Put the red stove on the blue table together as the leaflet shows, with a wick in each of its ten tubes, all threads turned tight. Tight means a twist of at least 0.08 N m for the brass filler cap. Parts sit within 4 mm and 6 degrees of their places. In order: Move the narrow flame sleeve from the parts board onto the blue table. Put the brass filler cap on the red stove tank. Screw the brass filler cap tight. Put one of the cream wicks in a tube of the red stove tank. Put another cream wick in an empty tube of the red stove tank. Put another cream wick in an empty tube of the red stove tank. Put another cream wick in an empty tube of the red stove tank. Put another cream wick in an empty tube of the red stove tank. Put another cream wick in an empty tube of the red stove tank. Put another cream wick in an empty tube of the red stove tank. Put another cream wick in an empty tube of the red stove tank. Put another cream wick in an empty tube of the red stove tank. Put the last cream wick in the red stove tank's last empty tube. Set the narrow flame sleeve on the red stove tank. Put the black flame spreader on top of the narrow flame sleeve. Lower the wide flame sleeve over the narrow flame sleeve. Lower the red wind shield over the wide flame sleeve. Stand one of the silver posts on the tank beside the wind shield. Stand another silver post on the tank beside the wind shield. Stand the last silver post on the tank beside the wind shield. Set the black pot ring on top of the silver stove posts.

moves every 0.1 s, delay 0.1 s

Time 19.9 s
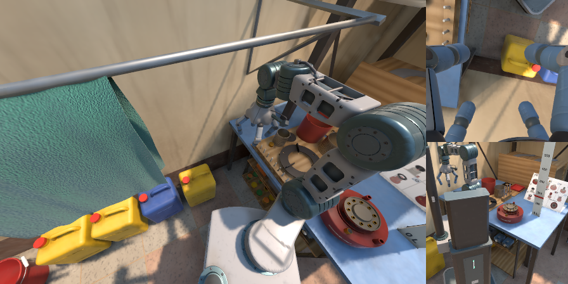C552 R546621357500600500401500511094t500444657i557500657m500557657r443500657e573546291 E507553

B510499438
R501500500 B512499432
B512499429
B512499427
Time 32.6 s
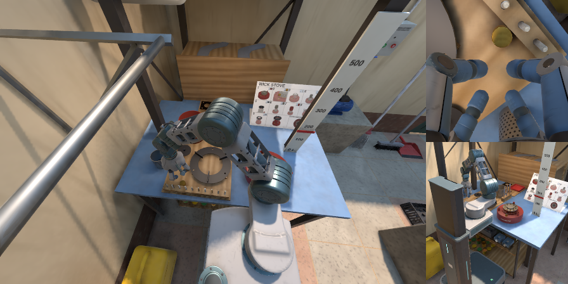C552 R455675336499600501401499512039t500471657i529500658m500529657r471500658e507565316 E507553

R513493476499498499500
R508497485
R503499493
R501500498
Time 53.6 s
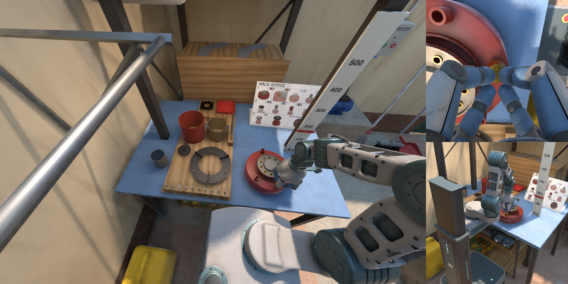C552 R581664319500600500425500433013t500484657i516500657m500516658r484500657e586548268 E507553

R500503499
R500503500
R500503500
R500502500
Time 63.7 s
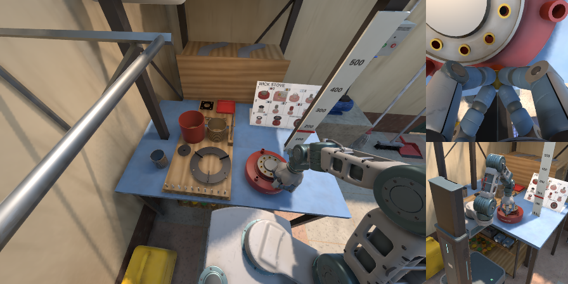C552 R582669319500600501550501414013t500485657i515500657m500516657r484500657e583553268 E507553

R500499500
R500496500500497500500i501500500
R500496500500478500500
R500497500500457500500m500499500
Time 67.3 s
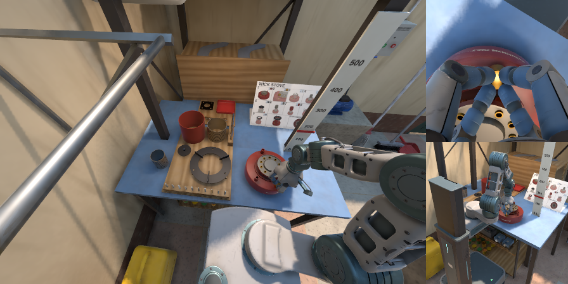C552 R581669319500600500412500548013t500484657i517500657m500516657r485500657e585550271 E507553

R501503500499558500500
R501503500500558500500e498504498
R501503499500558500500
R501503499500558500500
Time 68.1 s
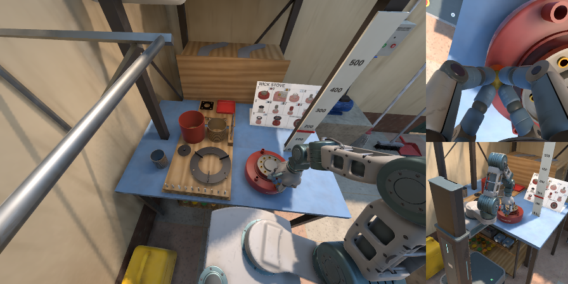C552 R581669319500600500554500584013t500484657i516500658m500516657r484500657e585551270 E507553

R501503499500557500500m500502501
R501503499500557501500
R501504499500558501500e497504498
R501504499500558500500e496505498
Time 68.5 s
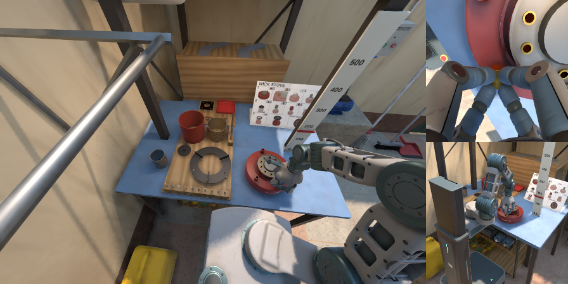C552 R581669319499600500598501518013t500484658i516500658m500516657r484500657e584552269 E507553

R500504499499557500500r498500501e497504500
R501504499499557500500e500501502
R500504499500558500500t500500499e501499503
R500504499500554499500m500502501e499501502
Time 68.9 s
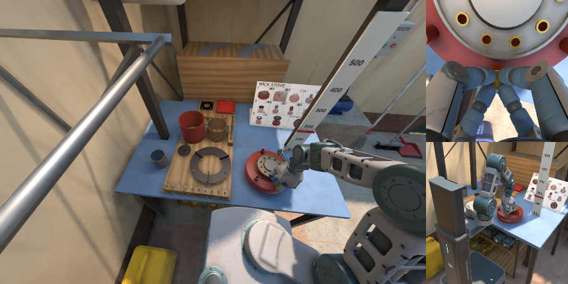C552 R581669319499600501580501441013t500484658i516500658m500516657r484500657e583553268 E507553

R500503499499535500500
hold
R500503499500503500500i499500499
R500503499
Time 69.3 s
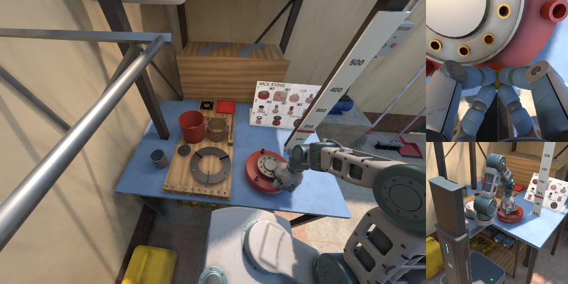C552 R581669319500600500550501414012t500484657i516500658m500516657r484500657e583553268 E507553

hold
R500501500m500503501
R500497500i501500500
R500496499500488500500
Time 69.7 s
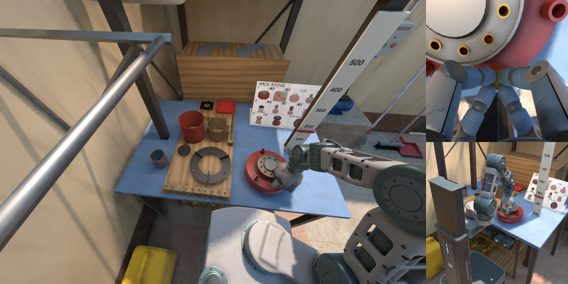C552 R581669319500600501550501413013t500484657i515500657m500516657r484500658e583553268 E507553

R500496499500466500500m500500501r500500501
R500498500500451500500i500500501m500498500r501500500
R500500501500445500500m500498499r501500499
R500500501500444500500r501500499
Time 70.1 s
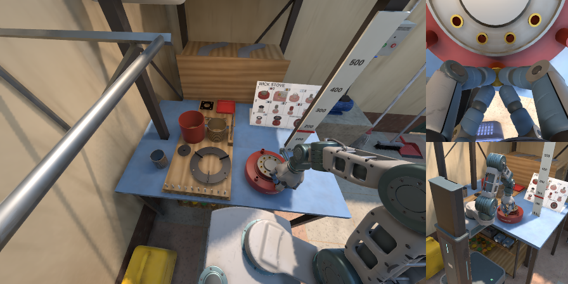C552 R581668319500600501586501449014t500484657i516500657m500517658r483500658e583552267 E507553

R500500500500444500500
R500500500500444500500e500500501
R500500500500443500500
R500500500500443500500
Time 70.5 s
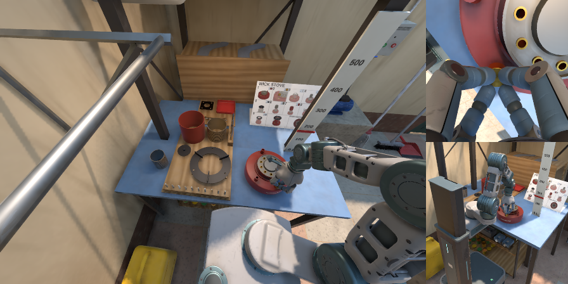C552 R581668319499600500596501528013t500484657i516500658m500516657r484500658e584551269 E507553

R500501500500444500500
R500500501500444500500
R500500500500444500500
R500500500500444500500
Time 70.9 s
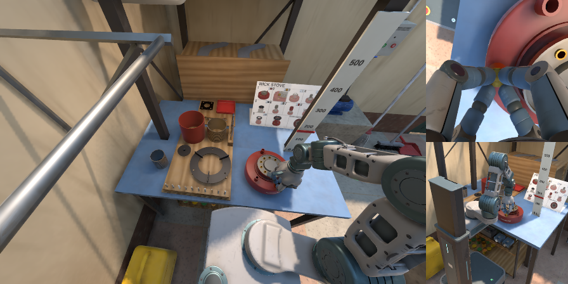C552 R582668319499600500544500590013t500484657i516500658m500516657r484500658e585550270 E507553

R500500500500444499500e499500501
R500500500500444499500
R499500499500444500500
R500501500500444500500
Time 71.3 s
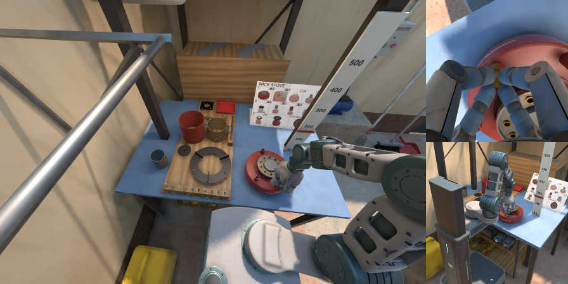C552 R582668319500600500465500594013t500484657i516500658m500516657r484500658e585550271 E507553

R500501500500444500500
R500500500500444500500
R500500500500444499500
R500500500500444499500e499501499
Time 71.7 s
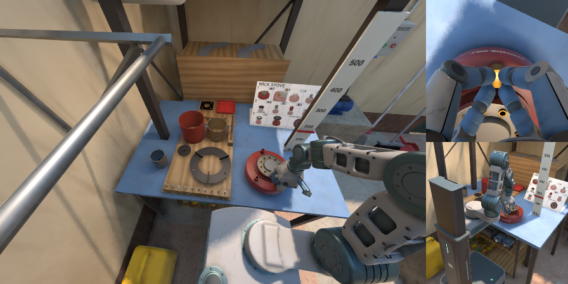C552 R581668319500600500408500538013t500484657i516500658m500516657r484500658e586549272 E507553

R500500500500444500500
R500500500500444500500
R500500501500443500500e499501498
R500504500500456500500
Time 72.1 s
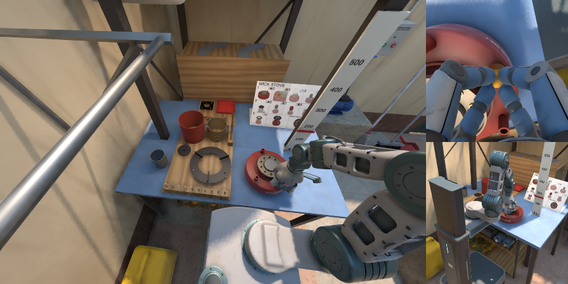C552 R581668319500600500409500458013t500484657i516500658m500516657r484500658e586549272 E507553

R500510499500478500500
R500511500500506500500
R501509500500534500500t500500501
R501509500500551500500
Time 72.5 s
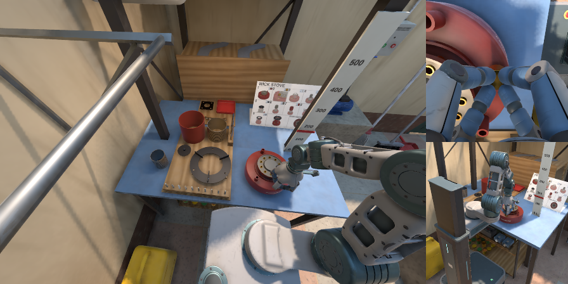C552 R582670319500600500418500443013t500484657i516500657m500516657r484500657e586550273 E507553

R501509500500557500500
R501509500499558500500m500500501e497507503
R501509500499558500500t500499501r500500501e497506504
R501509500500558500500e498505505
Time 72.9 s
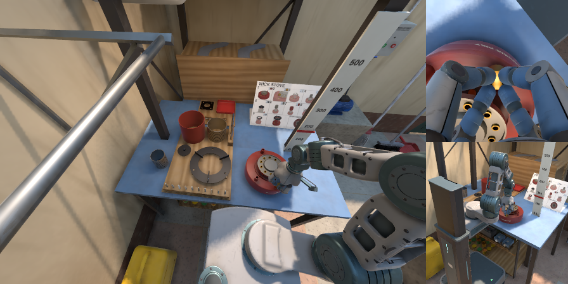C552 R581670319501600500402501519013t500485657i516500658m500516657r484500657e585550272 E507553

R501509500499557500500e500503506
R501509500499557501500
R501509500500558501500
R501509499500558500500
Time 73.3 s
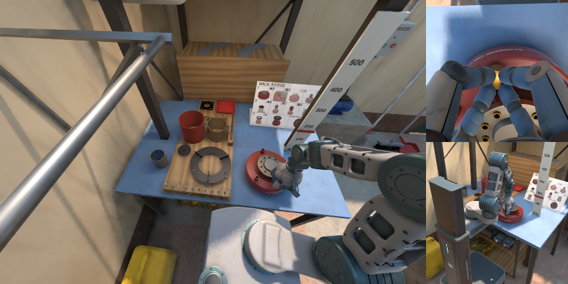C552 R581670320500600500447500585012t500484657i516500658m500516657r484500657e585551272 E507553

R501509499499558500500r499500501
R501509499499558501500m500501501
R501509499500557501500
R501509499500557500500t500498501e497506501
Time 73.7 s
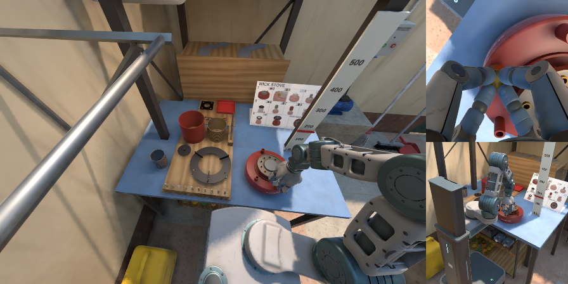C552 R581670320500600500526500597012t500484657i516500658m500516657r484500657e585551272 E507553

R501509499499558500500
R501509499500558500500
R501509499500557501500i500500499
R501509499500557501500
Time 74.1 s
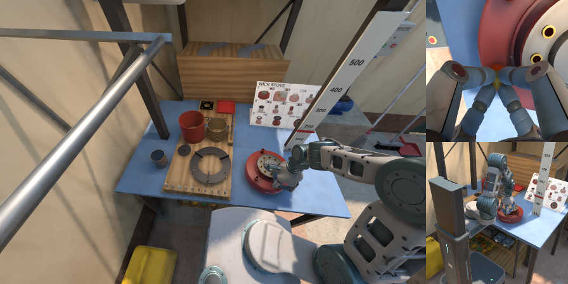C552 R581670320500600500588500547012t500484657i516500658m500516658r484500657e584552270 E507553

R500509499500558500500e496506501
R500509499499558500500e495507500
R500509499500558500500i500500501
R500509499500557500500m500502501
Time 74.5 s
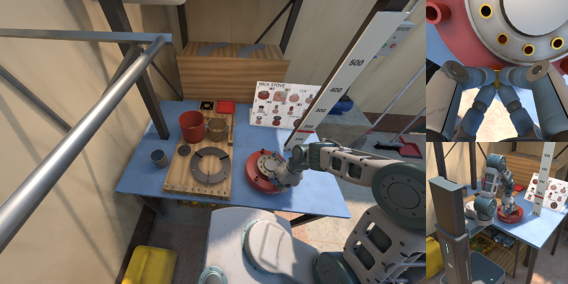C552 R582670320500600500595500467012t500484657i516500657m500515657r484500657e583553269 E507553

R500509500500557500500
R500509500500546500500m500503501r498500501
R500509500500524500500
R500509500500508500500
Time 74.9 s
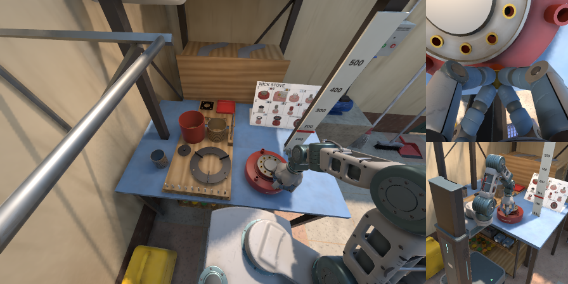C552 R582670320500600501552501415012t500484657i515500657m500515657r485500657e582554268 E507553

hold
hold
R500503500t500497501i502500501m500503501r498500502
R500496500
R497482501500499500500
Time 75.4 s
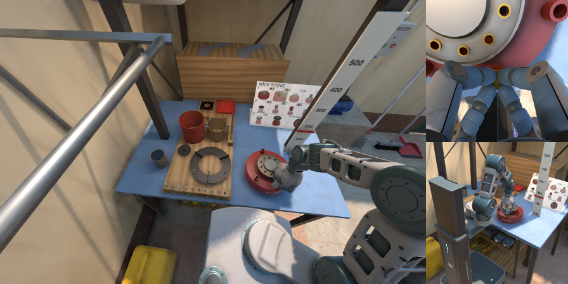C552 R581670319500600501551501414013t500484657i515500657m500516657r484500657e582554268 E507553

R493470503500495500500t500498500i503500500m500502500r497500500
R483470507500487500500r498500499
R472479511500478500500t500500499r499500499
R459493513499468500500r500500499e497497516
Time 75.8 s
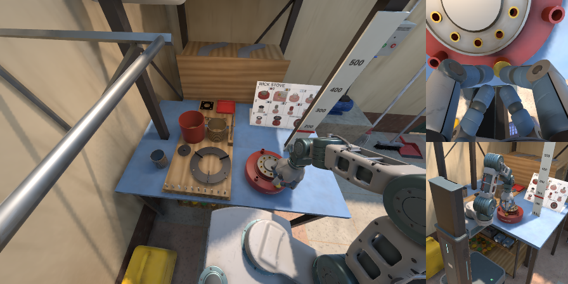C552 R578660321500600501558501419019t500481658i518500658m500519658r481500658e582551263 E507553

R449505513499460500500e495499529
R443513510500456500500e491500535
R440515504500455500500e485500536
R440516496500455500500e480501533
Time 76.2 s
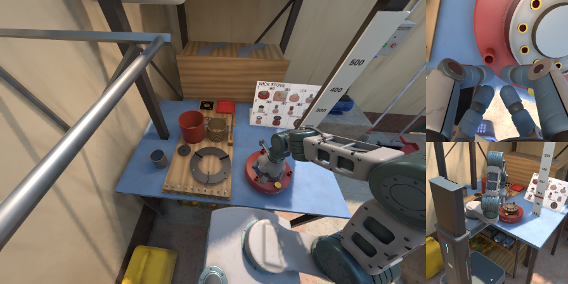C552 R558660325500600500592500461019t500482657i519500658m500519658r482500657e579550272 E507553

R441516491500455500500e476501531
R444516485500456501500e474501528
R448515481500458501500e472502523
R457513480500464501500e474503516
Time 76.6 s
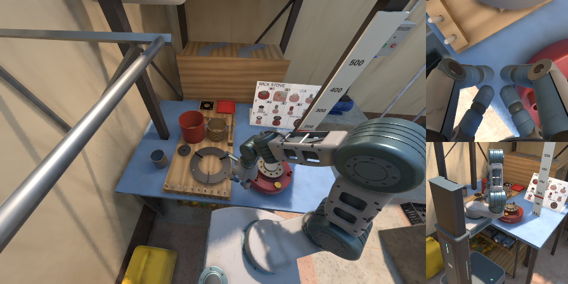C552 R533667322500600500597500525019t500482657i519500658m500519658r482500657e569551286 E507553

R467510481500471501500e478502512
R479506486500481501500e485501508
R487504492500489500500
R494502496500495500500
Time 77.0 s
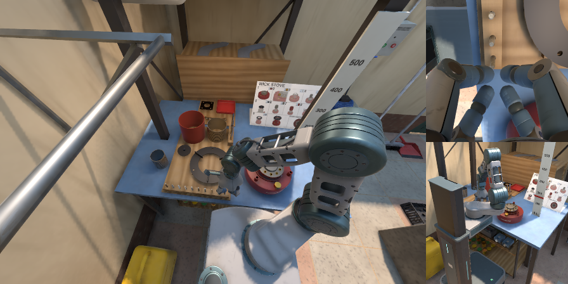C552 R519671314500600500577500564019t500482657i519500658m500519658r482500657e560551291 E507553

hold
hold
hold
R500508500
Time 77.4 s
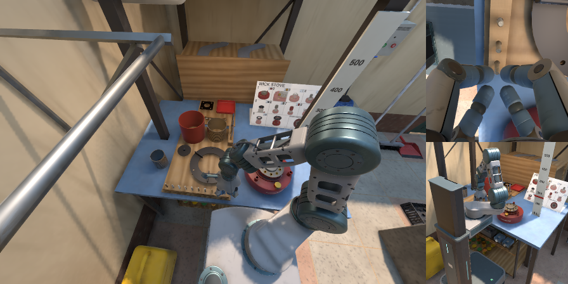C552 R517672313500600500574500567019t500482657i519500658m500519658r482500657e558551292 E507553

R500516500
R500520499499499500500
R500518499t500504500i495500500m500495500r505500500
R501512500500499501500
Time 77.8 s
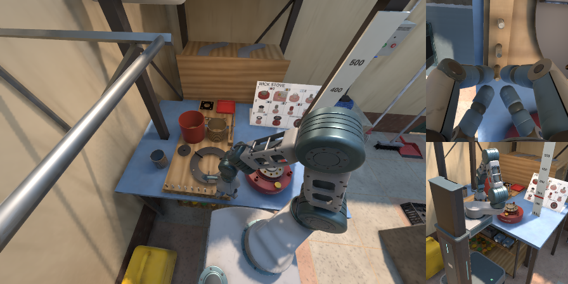C552 R517677313500600500574500567019t500482657i519500658m500519658r482500657e554553294 E507553

R500504500501498501500t500504500i494500500m500495500r505500500
R500500500t500505500i494500500m500494500r505500500
R500500500500499500500i494500500m500495500r505500500
R500500500t500505500i494500500m500494500r505500500
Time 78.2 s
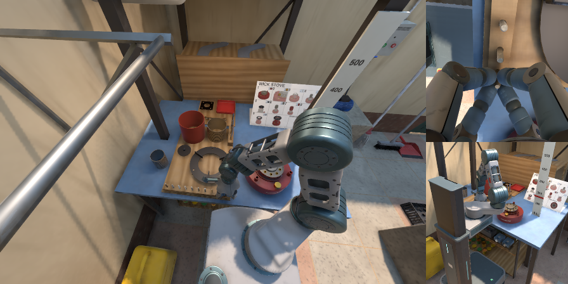C552 R517680313499600500572501569008t500487657i513500658m500513658r487500658e552555295 E507553

R500500500t500501499i497500498m500497498r503500498
Rt500504497i492500495m500492495r507500495
R500497500t500507495i488500492m500488492r512500492
R500491500t500508496i486500492m500487493r513500493
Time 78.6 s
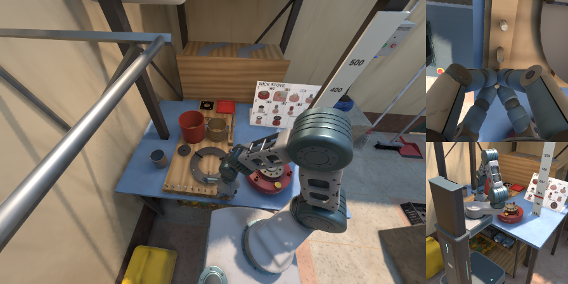C552 R517680313499600500572501569005t500488657i511500658m500512658r488500658e552555295 E507553

R502479500i487500493
R504466501
R514459505500502500500
R528459510500505500500
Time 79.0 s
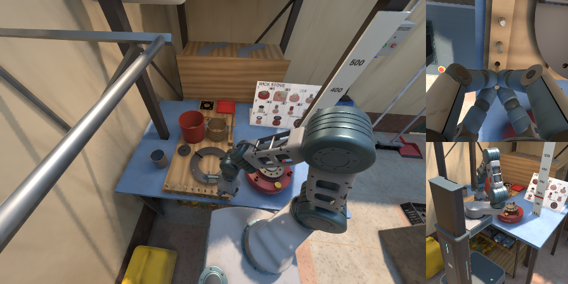C552 R518672313499600500572501569003t500489657i511500658m500511657r489500657e559551292 E507553

R543465515500508499500
R554475519499510499500
R560484521499511499500
R562488522500512499500
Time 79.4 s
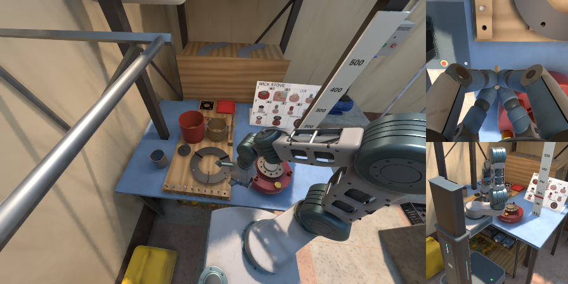C552 R534657319499600500579501562003t500489657i511500658m500511657r489500657e577547282 E507553

R563489522500512499500
R563489522500512499500
R562490522500512499500
R562491522500512499500
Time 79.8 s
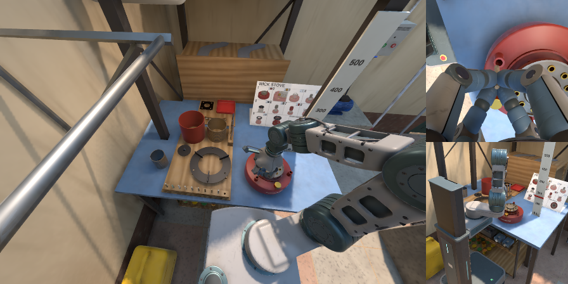C552 R560652328499600500588501547003t500489657i511500658m500511657r489500657e584546274 E507553

R558496520500511499500
R550503517500509499500
R535510513500506499500
R518513508501503499500
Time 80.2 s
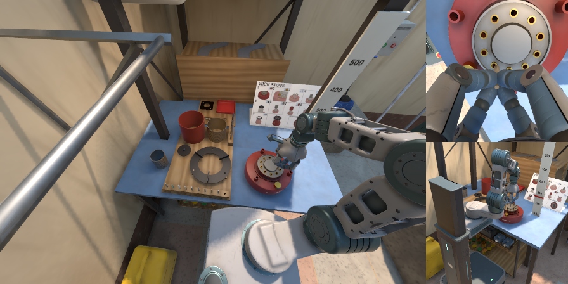C552 R583650337499600499594502533003t500489657i511500658m500511657r489500657e587547276 E507553

R506511503
R501506500
hold
hold
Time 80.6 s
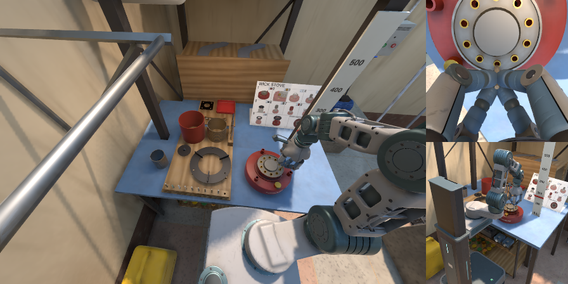C552 R588655339499600500595501530003t500489657i511500658m500511657r489500657e588548280 E507553

hold
R500502500
R500506500
R500509500
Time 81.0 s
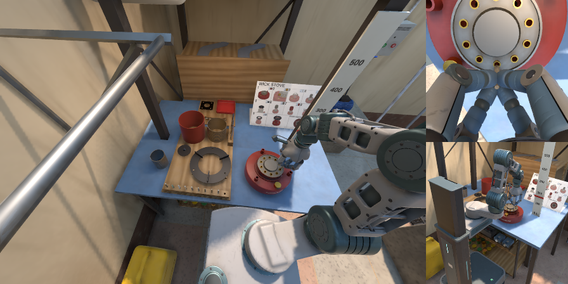C552 R588655339499600500595500530003t500489657i511500658m500511657r489500657e588548280 E507553

R500510499
R500514500
R500518500
R500517500e502507509
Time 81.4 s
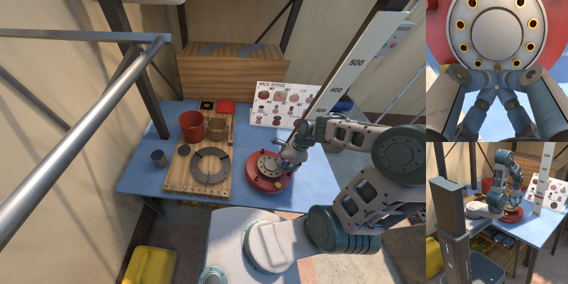C552 R588661339499600500595501530003t500489657i511500658m500511657r489500657e588548283 E507553

R500513499t500505497i490500495m500491495r509500495e502506506
R500506499t500502499i497500498m500497498r503500498
Rt500499500i501500500m500501500r499500500
Rt500497500i503500500m500503500r497500500
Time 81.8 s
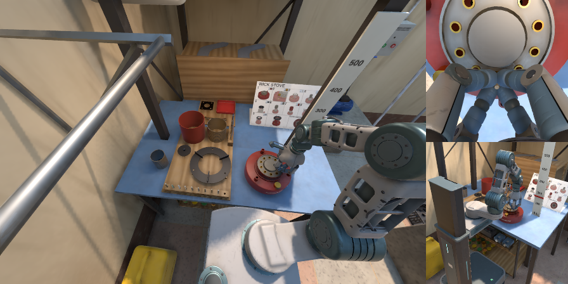C552 R588665339499600500595500531004t500489657i511500658m500512658r488500657e588551286 E507553

Rt500495500i505500500m500505500r495500500
Rt500493500i507500500m500507500r494500500
Rt500496501i505500500m500505500
Rm500502500r498500500
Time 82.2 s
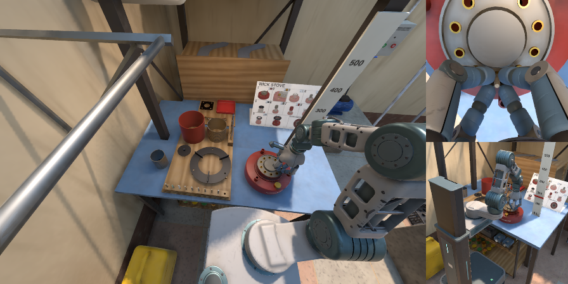C552 R588665339499600500595500530016t500482657i517500658m500517658r483500657e588551286 E507553

hold
R500496500
R500490500
R496480499
R490470497500499500500
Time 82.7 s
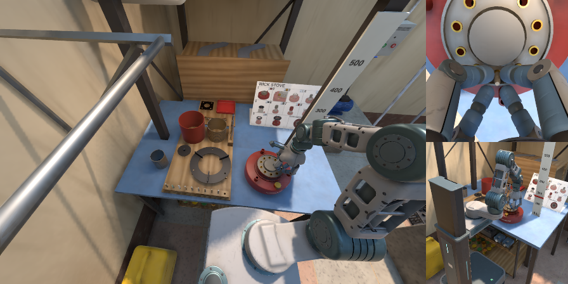C552 R588663338499600500595500531018t500482658i519500658m500518658r482500657e588550285 E507553

R477469493500497500500
R461477488499495500500
R448489485499494500500
R440501483499493500500
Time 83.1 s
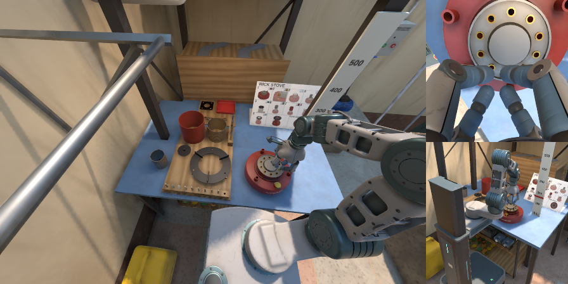C552 R579652336499600501594500534018t500482658i519500658m500518658r482500657e586547276 E507553

R437508481499492500500
R436510481500492500500
R435510480500492500500
R435509480500492501500
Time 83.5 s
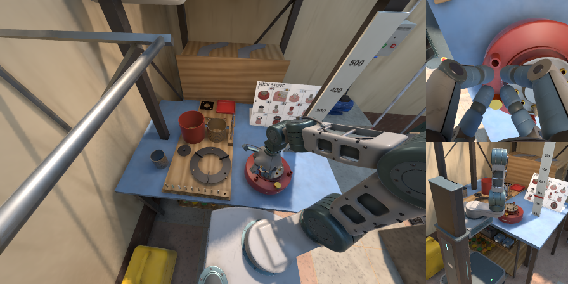C552 R553654328501600500590499544018t500482658i519500658m500518658r482500657e582547277 E507553

R436510481499492501500
R436511481499492501500e467506522
R440518482499492501500
R448528484500493501500
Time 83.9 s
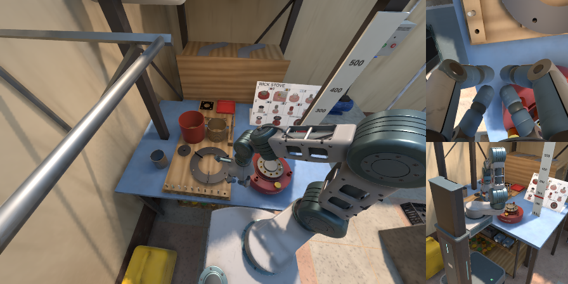C552 R526658319501600500584499554018t500482658i519500658m500518658r482500657e571548286 E507553

R461537489500495501500
R477542494500497501500
R490538497
R498528500
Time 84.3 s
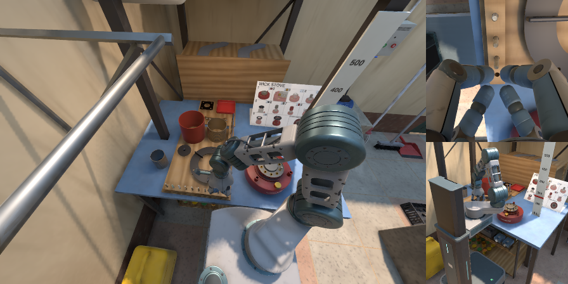C552 R509672313501600500580499560018t500482658i519500658m500518658r482500657e553553295 E507553

R500516501
R501506501
hold
hold
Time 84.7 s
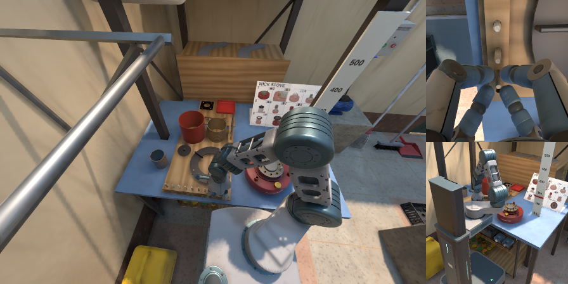C552 R508680313500600500579500561018t500482658i519500658m500518658r482500657e547556297 E507553

hold
R500500500500499500500t500506500i494500500m500495500r505500500
R500500500500498500500
R500500500500499500500t500506500i494500500m500495500r505500500
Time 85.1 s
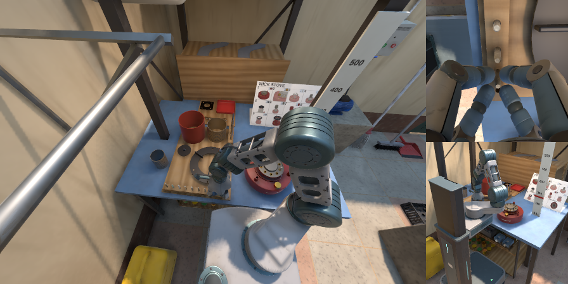C552 R508680314500600500579500561013t500485658i516500658m500516658r484500658e547556297 E507553

R500500500500501500500t500506500i494500500m500494500r505500500
R500500500500500500500t500506500i494500500m500495500r505500500
R501499500t500501499i498500499m500499499r506500499
R501494500500500500500t500504498i495500497m500495497r504500498
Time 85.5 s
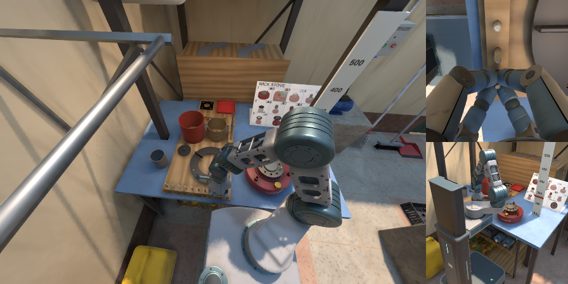C552 R508680314500600500579500562005t500490659i512500659m500513659r488500658e547556297 E507553

R501487500500502500500t500507496i490500494m500490494r508500495
R502474501t500509495i487500493m500487493r511500493
R506463503500500500500t500507496i489500495m500489495r509500495
R519459508500499500500t500507496i489500494
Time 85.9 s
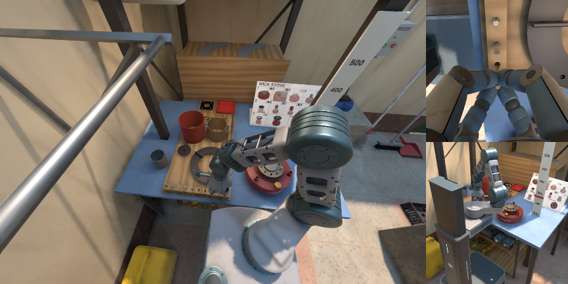C552 R509672314500600500580500561003t500490658i511500658m500512658r489500657e551553295 E507553

R533461513500498500500t500508496i488500494m500488494r510500495
R546470518500497499500t500509496i487500493m500486493r511500494
R555480521500497499500t500509495r512500493
R560487523499496499500
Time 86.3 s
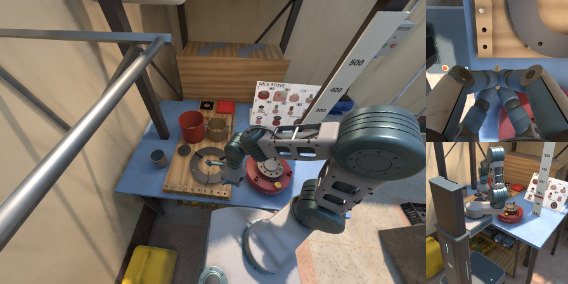C552 R524658320499600500577500563003t500490658i511500658m500512658r489500657e569548288 E507553

R561490524500496499500
R561491524500496499500
R560491523500497499500
R560491524500497499500
